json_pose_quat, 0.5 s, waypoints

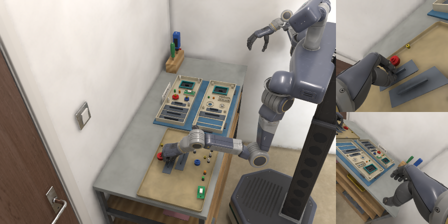R 353 -386 231, 11 22 -97, 84 50 21, 66, tips 14 6 125, 21 87 126, 4 87 125, -12 88 122, -28 89 109. L 472 438 25, 10 2 -99, -97 -22 -10, 0, tips 15 -39 124, 24 -53 126, 6 -53 125, -10 -40 64, -21 -39 58. Base. Camera -84 1281 1228, 41 -63 -66, -86 -51 -5
{"right": {"position": [0.353, -0.386, 0.231], "rotation": [0.008, -0.483, -0.867, -0.125], "gripper": 0.066, "thumb": [0.014, 0.006, 0.125], "index": [0.021, 0.087, 0.126], "middle": [0.004, 0.087, 0.125], "ring": [-0.012, 0.088, 0.122], "little": [-0.028, 0.089, 0.109]}, "left": {"position": [0.472, 0.438, 0.025], "rotation": [0.039, -0.781, 0.622, -0.033], "gripper": 0.000, "thumb": [0.015, -0.039, 0.124], "index": [0.024, -0.053, 0.126], "middle": [0.006, -0.053, 0.125], "ring": [-0.010, -0.040, 0.064], "little": [-0.021, -0.039, 0.058]}, "base": [0.000, 0.000, 0.000]}

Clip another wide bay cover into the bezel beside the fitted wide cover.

{"right": {"thumb": [0.015, 0.006, 0.125], "ring": [-0.012, 0.089, 0.122], "little": [-0.027, 0.090, 0.109]}, "left": {"position": [0.471, 0.430, 0.060], "rotation": [0.037, -0.761, 0.647, -0.033], "thumb": [0.018, -0.062, 0.114], "index": [0.021, -0.041, 0.121], "middle": [0.005, -0.043, 0.119], "ring": [-0.010, -0.040, 0.059], "little": [-0.021, -0.040, 0.055]}}
